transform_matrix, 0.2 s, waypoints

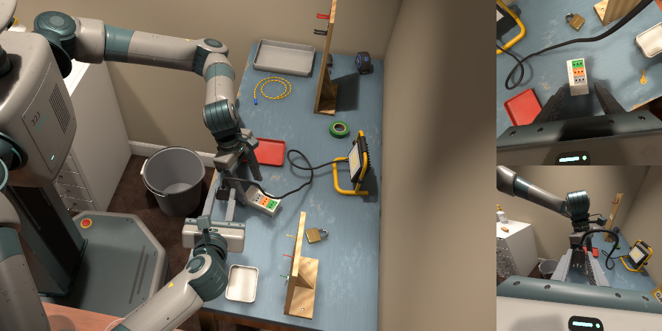R 565 -131 217, 1 95 -31, 100 -1 0, 35. L 621 3 62, 32 -15 -94, -42 -91 0, 74. Camera 666 -738 1131, -4 61 -79, 100 9 1
right matrix: 0.001 1.000 0.005 0.565 0.309 -0.005 0.951 -0.131 0.951 0.001 -0.309 0.217; gripper: 0.035
left matrix: 0.849 -0.422 0.317 0.621 -0.396 -0.907 -0.145 0.003 0.349 -0.002 -0.937 0.062; gripper: 0.074

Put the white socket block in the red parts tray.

right matrix: 0.000 1.000 0.006 0.565 0.307 -0.006 0.952 -0.131 0.952 0.002 -0.307 0.217; gripper: 0.000
left matrix: 0.850 -0.420 0.318 0.627 -0.395 -0.907 -0.144 0.001 0.349 -0.003 -0.937 0.033
